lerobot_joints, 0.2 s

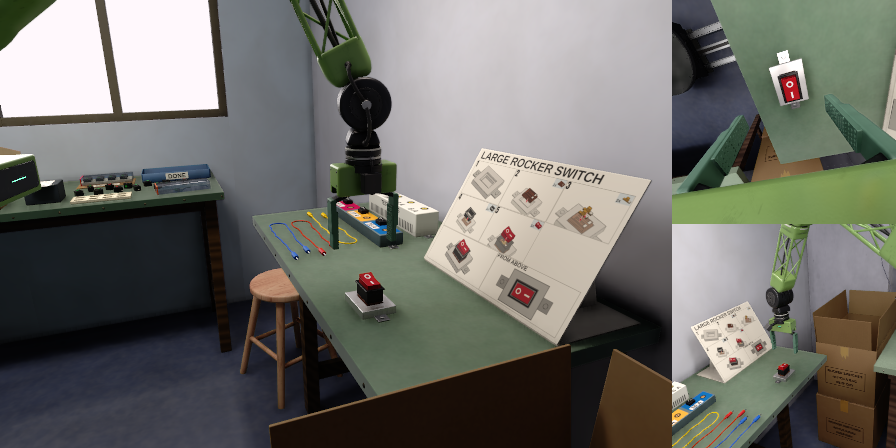R joints 5 52 103 0 25 73, 863 -64 147, 0 0 -100, 98 21 0, 104. Torso joints 816. Base. Camera 717 -850 422, 12 95 -30, 99 -13 -2
{"j1.pos": 4.6, "j2.pos": 51.8, "j3.pos": 103.3, "j4.pos": 0.2, "j5.pos": 25.2, "j6.pos": 73.0, "grip.pos": 100, "t1.pos": 815.6, "forward.pos": 0.0, "left.pos": 0.0, "turn_left.pos": 0.0}

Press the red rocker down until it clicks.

{"done": true}
